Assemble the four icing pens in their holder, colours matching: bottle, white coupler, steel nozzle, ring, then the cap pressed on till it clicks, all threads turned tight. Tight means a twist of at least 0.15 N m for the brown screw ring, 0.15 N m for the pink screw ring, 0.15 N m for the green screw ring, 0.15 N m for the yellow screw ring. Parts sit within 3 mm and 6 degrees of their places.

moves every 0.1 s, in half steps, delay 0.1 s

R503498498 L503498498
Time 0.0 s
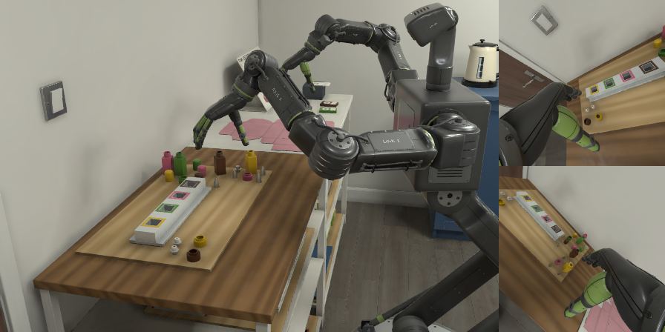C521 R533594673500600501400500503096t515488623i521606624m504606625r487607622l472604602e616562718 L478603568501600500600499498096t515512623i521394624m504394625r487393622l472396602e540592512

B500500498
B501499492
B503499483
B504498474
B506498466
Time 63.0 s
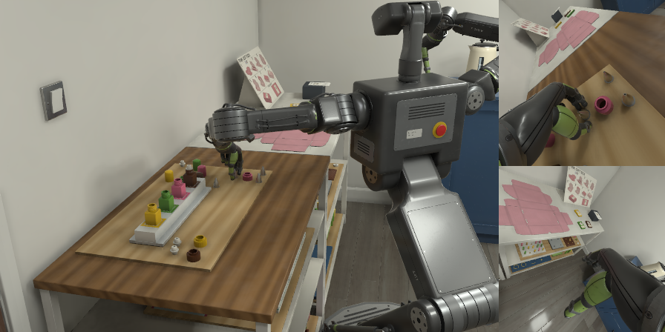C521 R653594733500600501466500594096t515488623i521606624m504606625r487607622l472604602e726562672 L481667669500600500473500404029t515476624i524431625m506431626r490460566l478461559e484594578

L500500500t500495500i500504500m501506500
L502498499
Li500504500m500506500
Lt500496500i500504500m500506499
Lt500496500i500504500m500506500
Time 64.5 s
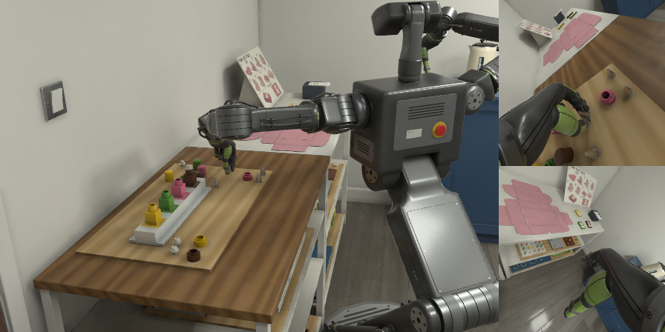C521 R653594733501600500466500594096t515488623i521606624m504606625r487607622l472604602e726562672 L474658663500600500473500404011t515468624i524442626m507441625r490460564l479461558e486591573

L438432436t500493498i499504498m499504499r500500497l500500498
L434432434l500500498
L434434431498500501500t500491497i499504499r500500497l500500498
L435436433t501490497i499505499m500504498r500500497l501499498
L439444438t501490497m500505498l501499498
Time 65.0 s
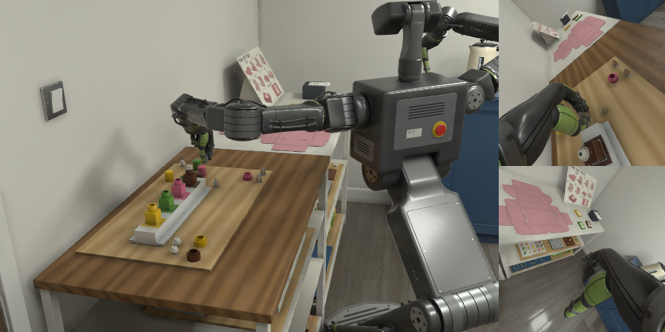C521 R653594733501600501466500594096t515488623i521606624m504606625r487607622l472604602e726562672 L457640644500600501473501404010t515467624i523443625m506441625r490460560l479461555e492588563

L447464446i499506498r500499498l500499498
L462484461r500499498l500500498
L479502480t500490497l500499498
L494512494t500494498i499503499m500504498r499499499
L501514502l500499499
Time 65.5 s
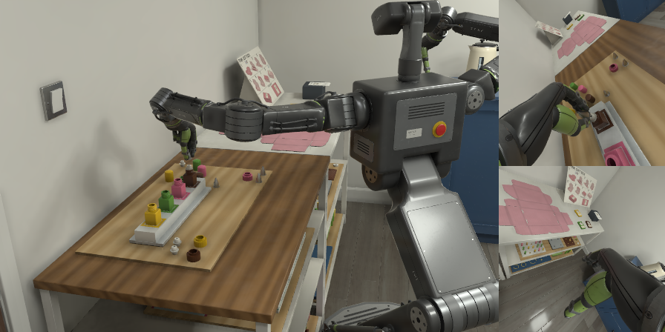C521 R653594733501600501466500594096t515488623i521606624m504606625r487607622l472604602e726562672 L446635633500600501473501404010t515467624i524443625m506441625r490459557l479459552e492588563

L502510503t500493498r499498499
L502506503i500503499m500503499
L501504502
L501502502
L501502502
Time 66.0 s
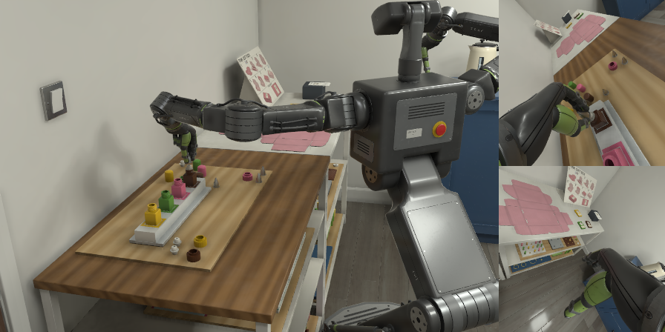C521 R653594733501600501466500594096t515488623i521606624m504606625r487607622l472604602e726562672 L447637633500600500473500404011t515468624i524443625m506441625r490457556l478458551e492588563

hold
hold
hold
hold
hold
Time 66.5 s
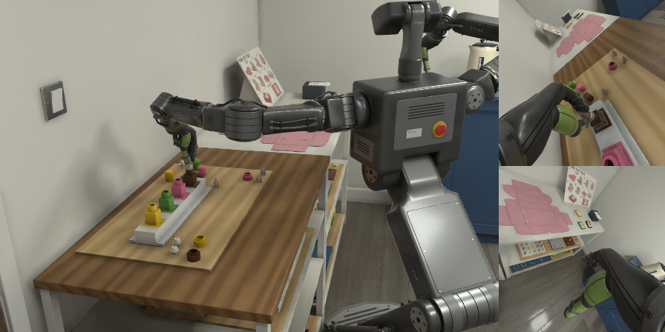C521 R653594733501600501466500594096t515488623i521606624m504606625r487607622l472604602e726562672 L447638633500600500473500404011t515468624i524443625m506441625r490457556l478458551e492588563

hold
hold
L502500503503500501500t501489497i499505498m500506497
L502504503507500503500t501487496
L502504503509500503500t501486496i499506498m500507497
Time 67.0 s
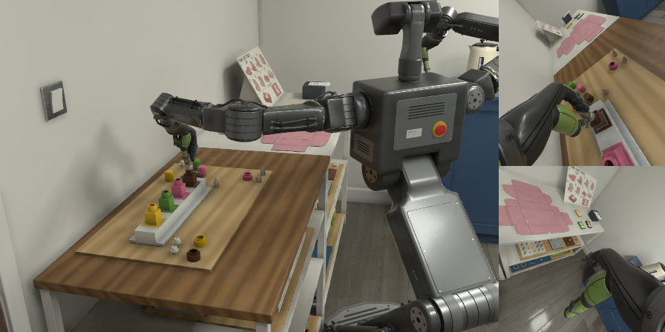C521 R653594733501600501466500594096t515488623i521606624m504606625r487607622l472604602e726562672 L447638634500600502473502404010t515468624i524444625m506442625r490457556l478458551e492588562

L504504502508500502500
L502506503506500501500
L502508503
L501506502
L501506502
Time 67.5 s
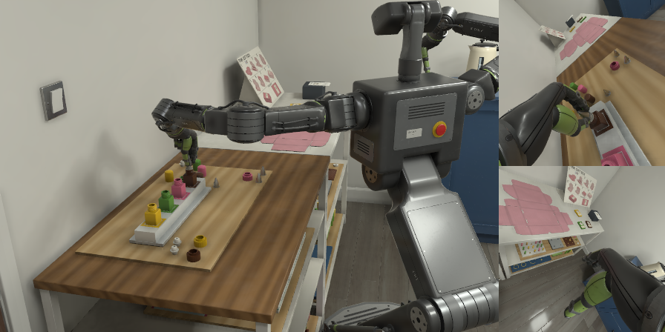C521 R653594733501600501466500594096t515488623i521606624m504606625r487607622l472604602e726562672 L447640634498600507473506404009t515467624i524444625m507442625r490457556l478458551e493588561

L501510502
L501514502t501486496i498506498m499508497
L501520502t502484495i498507497m499509496
L501528502t502482494i498507497
L498530501t502481493i498507497
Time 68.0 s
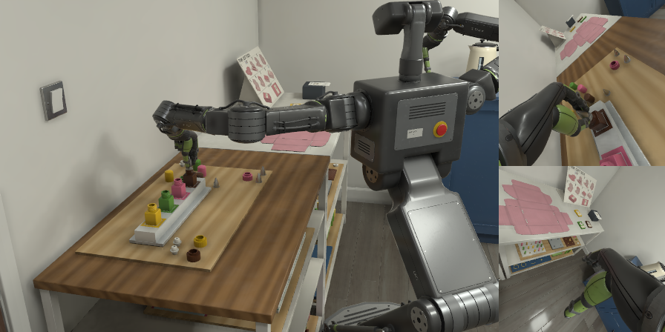C521 R654594733500600501466500594096t515488623i521606624m504606625r487607622l472604602e726562673 L447641634498600508473507404009t515468624i524445624m506443624r490457556l478458551e493588561

L498530501t502480493
hold
hold
L501512502
L501506502
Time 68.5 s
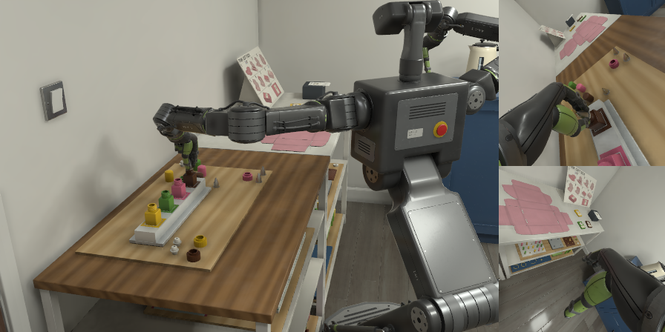C521 R654594733500600501466500594096t515488623i521606624m504606625r487607622l472604602e726562673 L447643634498600508473507404008t515468624i523445624m506443623r490457556l478458551e493589561

L499500503
L501496502
L501496502
Lt502484495m500508497
Lt501487496i499505498m500507497
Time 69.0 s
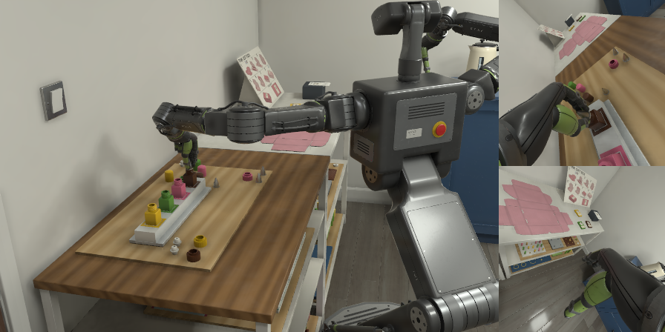C521 R653594733501600501466500594096t515488623i521606624m504606625r487607622l472604602e726562672 L447643634498600507473506404009t515467624i523445625m506442624r490457556l478458551e493589561

hold
Lt501490497i499504499m500505498
L501496502t500496499i500502499m500502499
Lt500501500i500499500m500499500
L501494502t500503500i500497500m500497500
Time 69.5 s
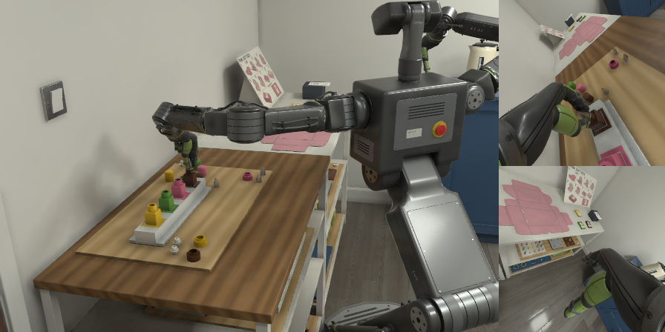C521 R653594733501600501466500594096t515488623i521606624m504606625r487607622l472604602e726562672 L447642634498600507473506404010t515468624i524444625m506441625r490457556l478458551e493589561

L501490502t500505500i500495500m500495500
L500474500t500516500i502480500m500482500r500501502l500501501
L501456494t500514500i500481500r500502506l501502505
L504446473t500509500i499487500r500501504l500501504
L507450449498498501500r500501503l500501503
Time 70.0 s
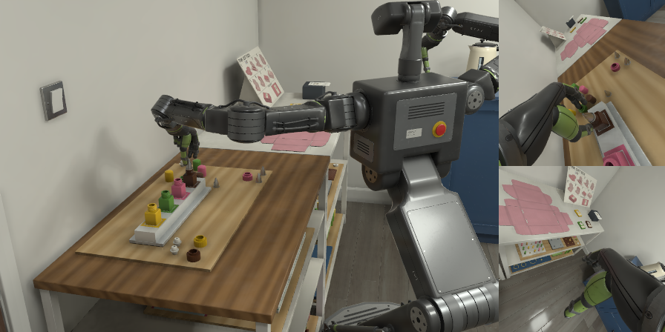C521 R653594733501600501466500594096t515488623i521606624m504606625r487607622l472604602e726562672 L447636633498600507473506404043t515483624i525425625m506424625r490459560l479460554e494588560

L510470426498496501500r500500502l500500502
L512490407499494498500
L512508396499492498500r500500502l501500502
L513520390497492499500i500499500r500500502
L514526389496490498500r500500502l500500502
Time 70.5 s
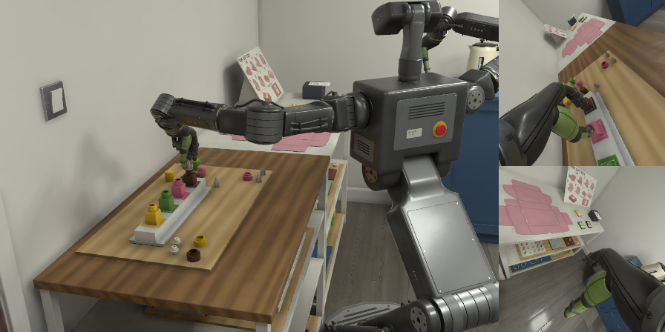C521 R653594733501600501466500594096t515488623i521606624m504606625r487607622l472604602e726562672 L450632609498600506478505403046t515484624i524423625m506422625r490459563l478460557e504585549

L514530385496490498500r500500502
L514532385496490498500l500500501
L514532385496490498500
L512532386496488498500r500501501e536506478
L512532386494488499500l501501501
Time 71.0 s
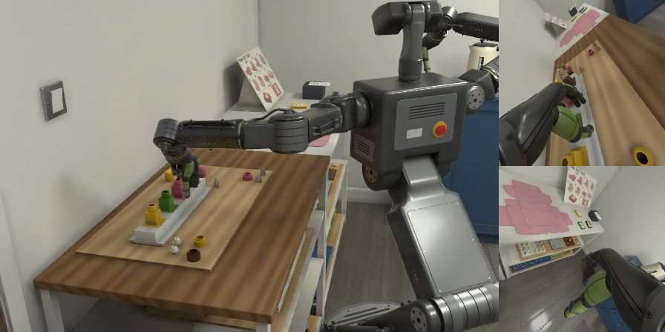C521 R653594733500600501466500594096t515488623i521606624m504606625r487607622l472604602e726562673 L454641577499600503488503401046t515484624i524423625m506422625r490459565l478460559e518588539

L513530387496490501500
L511530391497492499500
L512532396496492498500
L511530408497494499500
L508524430497496499500e492510503
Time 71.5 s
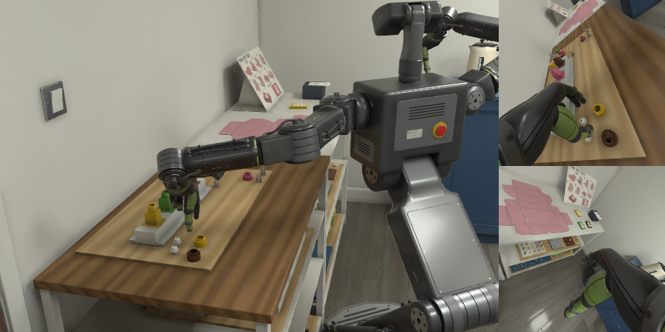C521 R653594733500600501466500594096t515488623i521606624m504606625r487607622l472604602e726562673 L457650547500600501497501400046t515484624i524423625m506422625r490460566l479461560e524593535

L505520453
L503514476
L502508492500498500500
L500504500
hold
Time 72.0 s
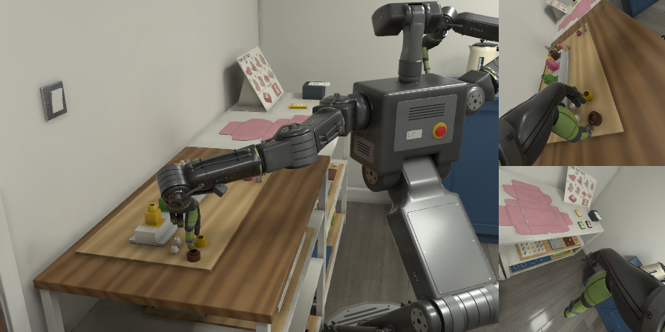C521 R653594733501600501466500594096t515488623i521606624m504606625r487607622l472604602e726562673 L458655538500600501499501400046t515484624i524423625m506422625r490460566l479461560e522596536

hold
L501498502
hold
hold
hold
